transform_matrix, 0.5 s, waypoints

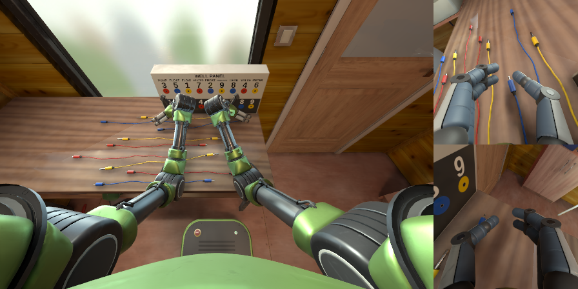R 655 -155 77, 10 -83 -55, -85 -35 38, 23, tips 0 -20 145, 12 19 146, -12 19 146. L 633 311 76, -8 84 -54, 91 -17 -39, 23, tips 0 20 146, 12 -20 147, -12 -20 147. Base. Head 0 56. Camera 105 1 638, 55 0 -83, 0 -100 0
right matrix: 0.511 -0.854 0.101 0.655 -0.427 -0.354 -0.832 -0.155 0.746 0.382 -0.546 0.077; gripper: 0.023; thumb: 0.000 -0.020 0.145; index: 0.012 0.019 0.146; middle: -0.012 0.019 0.146
left matrix: 0.414 0.907 -0.078 0.633 0.520 -0.166 0.838 0.311 0.747 -0.387 -0.541 0.076; gripper: 0.023; thumb: 0.000 0.020 0.146; index: 0.012 -0.020 0.147; middle: -0.012 -0.020 0.147
base: 0.000 0.000 0.000
head: 0.001 0.980

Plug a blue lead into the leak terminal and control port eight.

right matrix: 0.528 -0.836 0.152 0.695 -0.403 -0.404 -0.821 -0.140 0.747 0.372 -0.550 0.051; gripper: 0.028; thumb: 0.000 -0.023 0.145; index: 0.012 0.022 0.146; middle: -0.012 0.022 0.146
left matrix: 0.302 0.925 -0.231 0.633 0.590 0.009 0.808 0.319 0.749 -0.380 -0.543 0.051; gripper: 0.029; thumb: 0.000 0.023 0.146; index: 0.012 -0.022 0.147; middle: -0.012 -0.022 0.147
